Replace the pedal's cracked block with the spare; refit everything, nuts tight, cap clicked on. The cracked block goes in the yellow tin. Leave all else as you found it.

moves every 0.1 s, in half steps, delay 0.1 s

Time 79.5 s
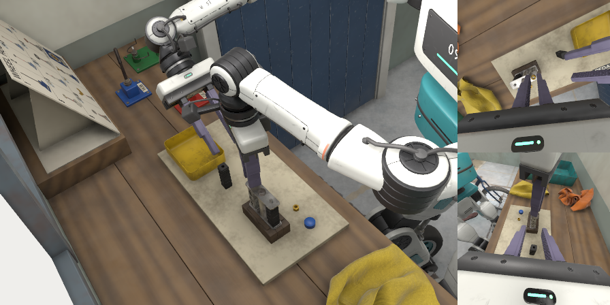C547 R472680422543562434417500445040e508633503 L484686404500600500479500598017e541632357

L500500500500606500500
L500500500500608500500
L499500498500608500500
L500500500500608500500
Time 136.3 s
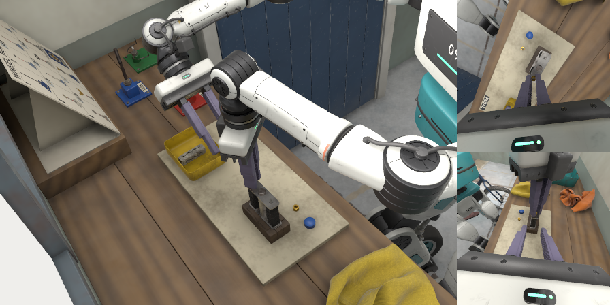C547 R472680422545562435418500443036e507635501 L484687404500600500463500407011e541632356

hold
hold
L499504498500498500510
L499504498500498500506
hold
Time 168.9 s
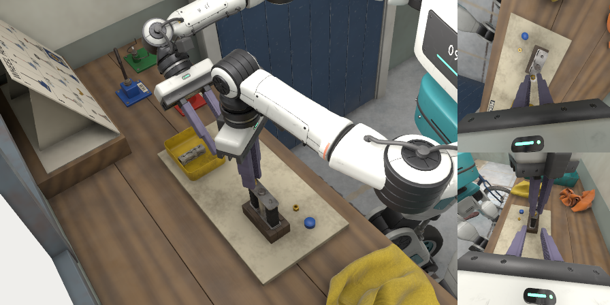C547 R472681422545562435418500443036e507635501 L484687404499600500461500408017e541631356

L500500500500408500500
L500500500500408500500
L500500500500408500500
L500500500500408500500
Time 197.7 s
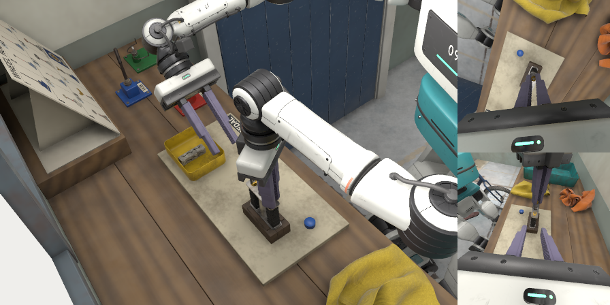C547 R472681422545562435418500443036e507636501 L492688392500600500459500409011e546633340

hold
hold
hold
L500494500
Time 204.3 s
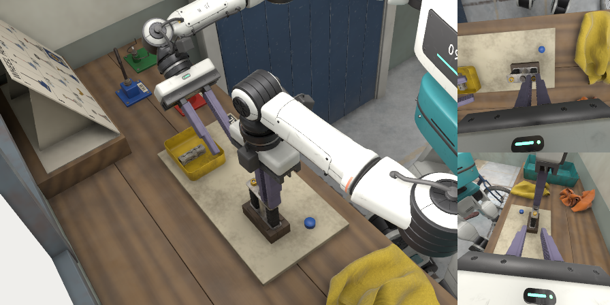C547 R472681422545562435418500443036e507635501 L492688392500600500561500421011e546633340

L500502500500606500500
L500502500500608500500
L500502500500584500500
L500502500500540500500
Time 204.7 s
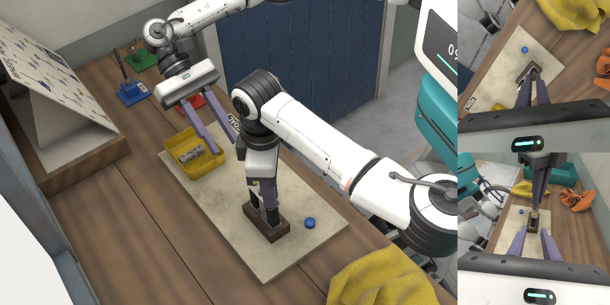C547 R472681422545562435418500443036e507635501 L492688392500600500476500403011e546633340

hold
hold
L500502500500500500510
L500502500500500500506
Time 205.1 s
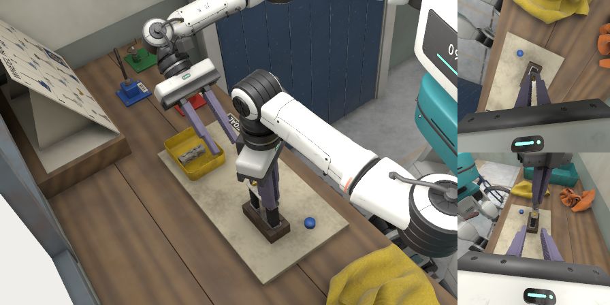C547 R472681422545562435418500443036e507635501 L492688392500600500459500409011e546633341

hold
hold
L498498501
L500490500
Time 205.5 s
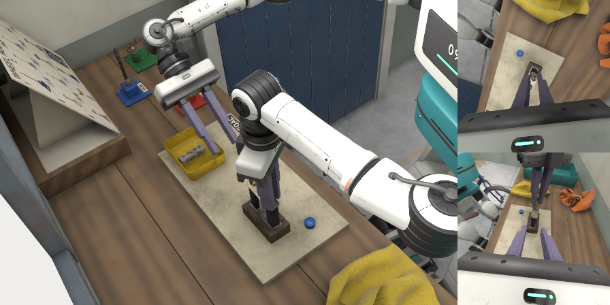C547 R472681422545562435418500443036e507635501 L492689392501600500458500409017e546633341

L500486500500492500500
L500490500500454500500
L500496500500416500500
L500500500500396500500
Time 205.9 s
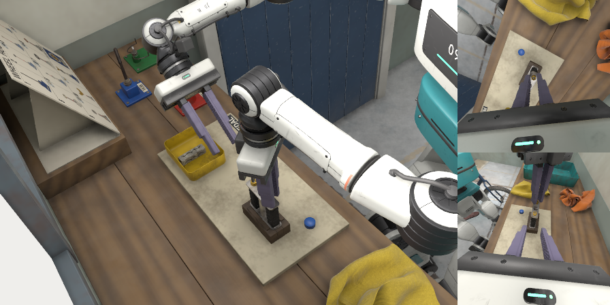C547 R472681422545562435418500443036e507635501 L492687392500600500465500406017e545632341

L500500500500392500500
L500500500500392500500
L500500500500394500500
L500500500500394500500
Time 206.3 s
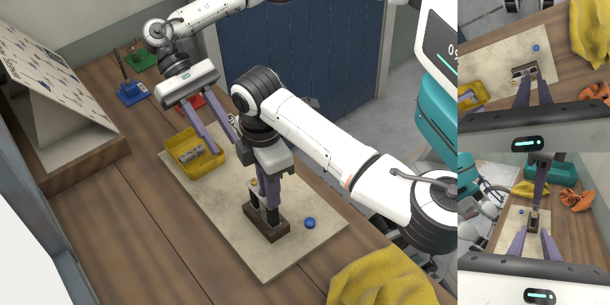C547 R472681422545562435418500443036e507635501 L492686392500600500549500413017e546632341

L500500500500392500500
L500500500500392500500
L500500500500394500500
L500500500500394500500
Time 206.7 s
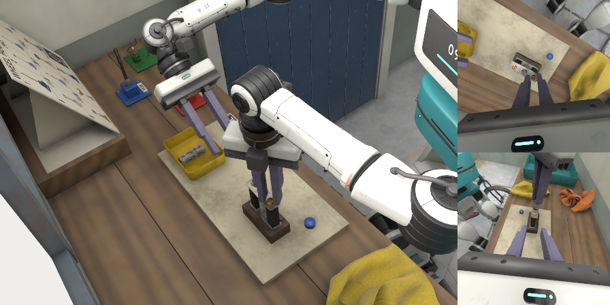C547 R472681422545562435418500443036e507635501 L492686392500600500597500475017e546631341

L500500500500392500500
L500500500500392500500e503488498
L500500500500392500500
L500500500500394500500
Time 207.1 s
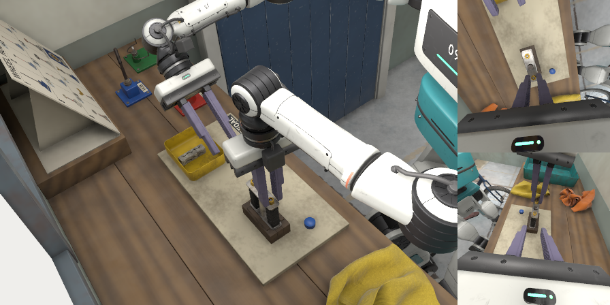C547 R472681422545562435418500443036e507635501 L492686392500600500585500552017e546630340

L499500498498394501500
L500500500498392501500
L501500502500392500500
L500500500500394500500
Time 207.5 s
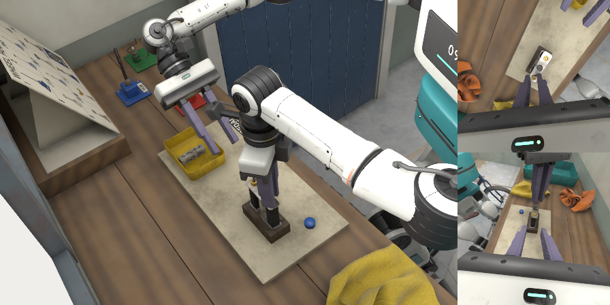C547 R472681422545562435418500443036e507635501 L492686392500600499522501598017e546628341

L500500500500394500500
L500500500500392500500
L500500500500392500500
L500500500500392500500
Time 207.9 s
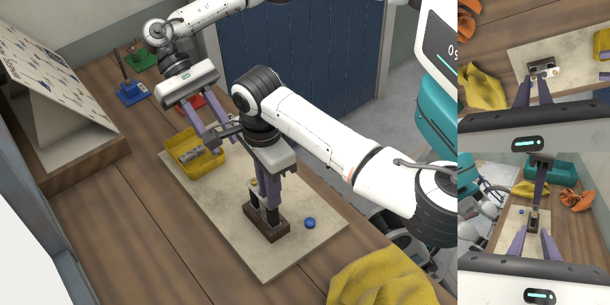C547 R472681422545562435418500443036e507635501 L492686392500600500445500583017e546627341

L500500500500394500500
L500500500500394500500
L500500500500400500500
L500508500500438500500
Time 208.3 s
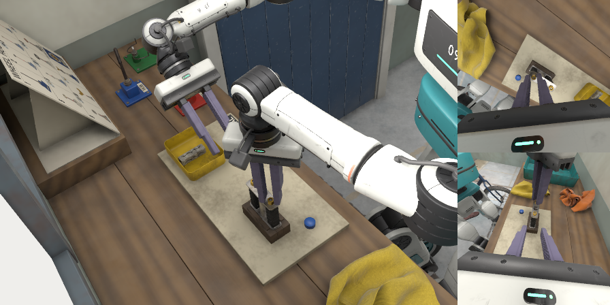C547 R472681422545562435418500443036e507635501 L492686392500600500402500518017e547626341

L500514500500478500500
hold
hold
L500500500
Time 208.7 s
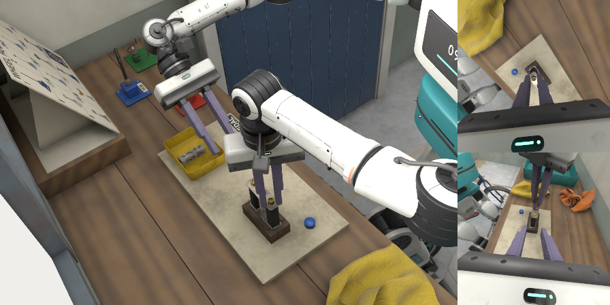C547 R472681422545562435418500443036e507635501 L492688392500600500401500490017e547626340

hold
L500500500500500500483
hold
hold
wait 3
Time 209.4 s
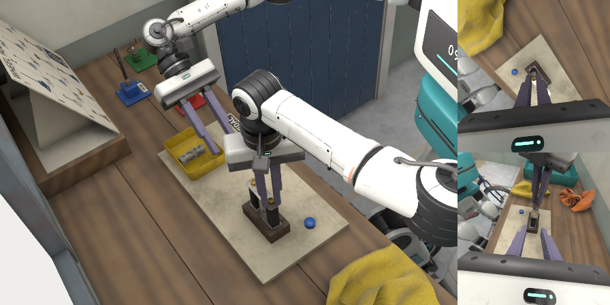C547 R472681422545562435418500443036e507635501 L492688392500600500401500490011e547626340

L500500500500508500500
L500500500500546500500
L500500500500586500500
L500500500500606500500
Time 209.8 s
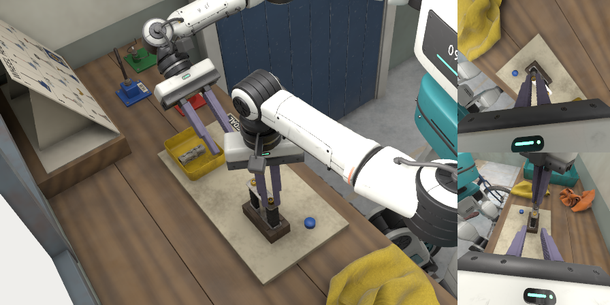C547 R472681422545562435418500443036e507635501 L492688392500600500400500505011e547627340

L500500500500610500500
L500500500500610500500
L500500500500608500500
L500500500500608500500
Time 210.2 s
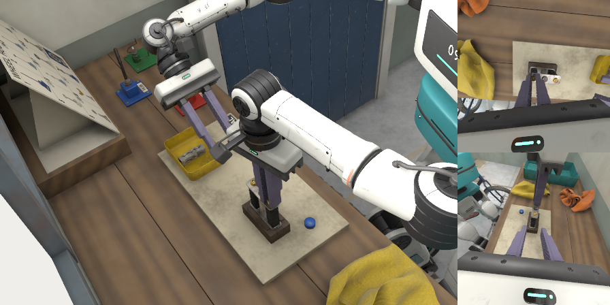C547 R472681422545562435418500443036e507635501 L492688392500600500434500575011e546628340

L500500500500610500500
L500502500500610500500
L500502500500610500500
L500502500500610500500
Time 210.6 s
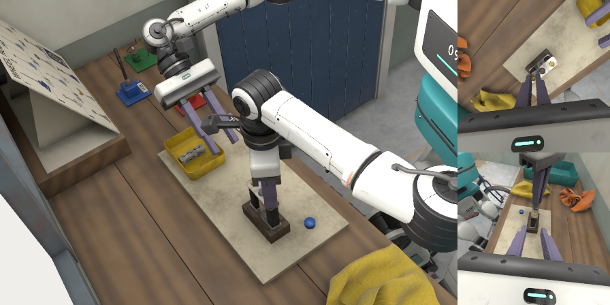C547 R472681422545562435418500443036e507635501 L492688392500600500510500599011e546629340

L500502500500610500500
L500502500500610500500
L500502500500610500500
L500502500500610500500
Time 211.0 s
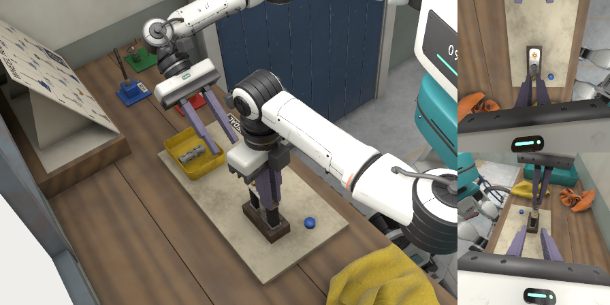C547 R472681422545562435418500443036e507635501 L492688392500600500580500560011e546631340

L500502500500610500500
L500502500500610500500
L500502500500610500500
L500502500500610500500
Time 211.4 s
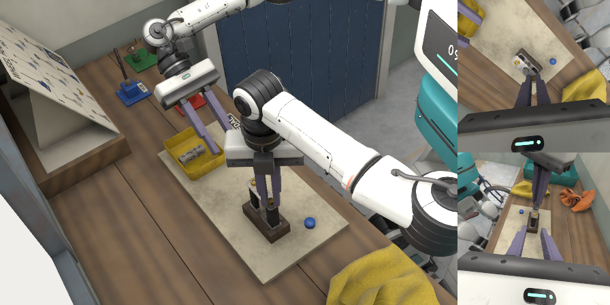C547 R472681422545562435418500443036e507635501 L492688392499600500598501482011e546632340

L500502500499610498500
L500502500499610498500
L501502502500606500500
L501502502500590500500
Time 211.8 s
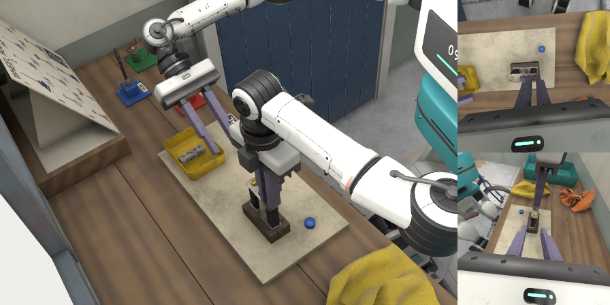C547 R472681422545562435418500443036e507635501 L492688392500600500554500416011e546632340

L500502500500570500500
L500502500500550500500
L500500500500534500500
L500500500500518500500
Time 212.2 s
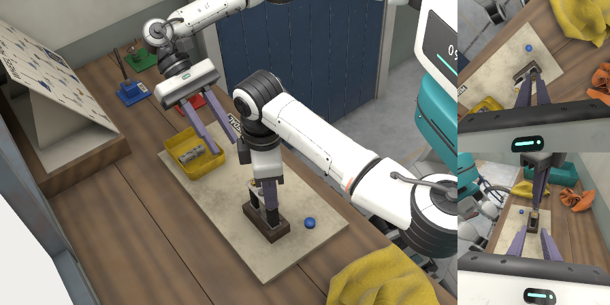C547 R472681422545562435418500443036e507635501 L492688392500600500503500400011e546633340

hold
hold
L498500501500522500500
L498502501500546500500
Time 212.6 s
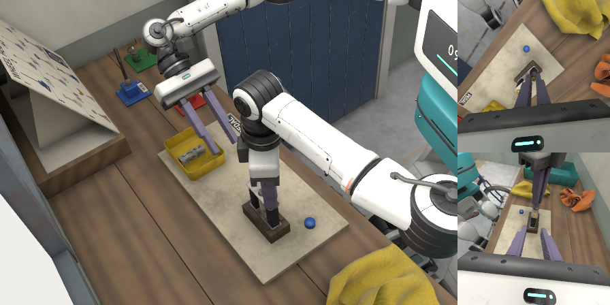C547 R472681422545562435418500443036e507635501 L492688392500600500495500400011e546633340

L501502502500558500500
L501500502500558500500
L500500500500546500500
L500500500500532500500
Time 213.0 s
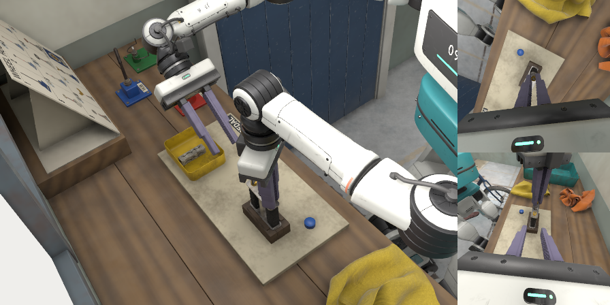C547 R472681422545562435418500443036e507635501 L492688392500600500458500409011e546633340

L500500500500518500500
hold
hold
L500502500500504500510
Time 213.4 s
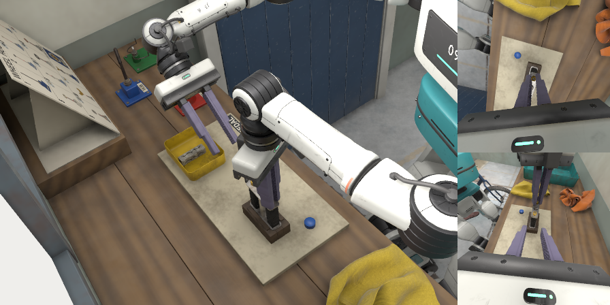C547 R472681422545562435418500443036e507635501 L492688392500600500446500416012e546633340

L500502500500502500507
hold
hold
L503496501499500498500
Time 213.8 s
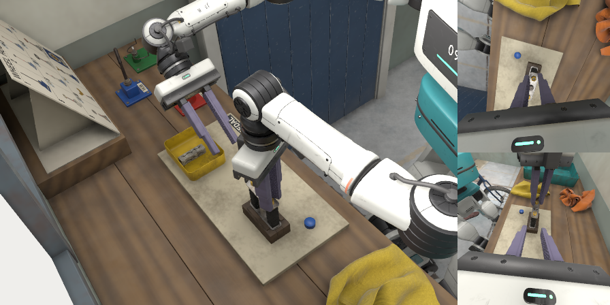C547 R472681422545562435418500443036e507635501 L492689392500600500445500416022e546633340

L507482500497486495500
L514468500495468489500
L529476500493446478500e496470524
L540492503492426472500e496472524
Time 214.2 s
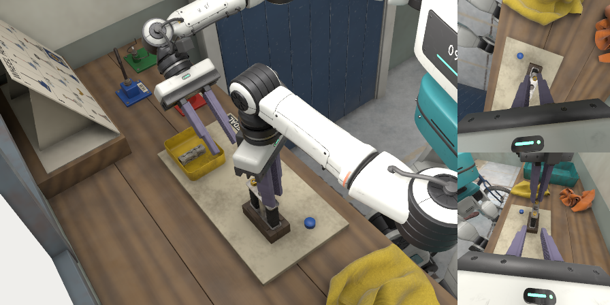C547 R472681422545562435418500443036e507635501 L494685392504600498455500411019e545631342

L544500505494416468500e500478514
L545500507499416465500e501494502
L541498509504416466500e506512480
L539500513510416467500e514524455
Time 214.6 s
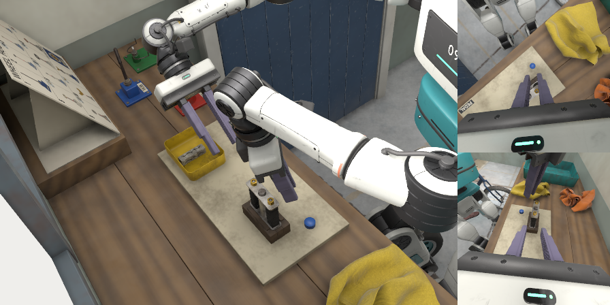C547 R472681422545562435418500443036e507636501 L503684393527596504512501401019e545627346

L537500514517416470500e525526432
L534498516520416473500e541532412
L529500515524414478500e559544396
L521504515524414485500
